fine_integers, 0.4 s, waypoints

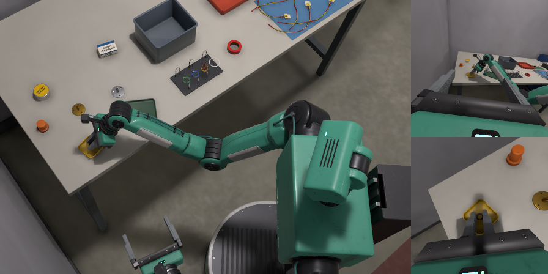R 762 -261 33, 54 18 -82, 33 -94 1, 15. L 524 97 307, 47 -87 -14, -88 -48 -1, 110. Camera 450 397 1596, -5 -42 -91, -100 -4 8
76219,-26136,3341,-28747,-4882,-8956,1490,52399,9709,30688,16877,-10158,14770,11000

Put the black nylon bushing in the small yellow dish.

76224,-26087,2137,-28733,-4912,-8951,0,52398,9725,30688,16878,-10166,14780,11000
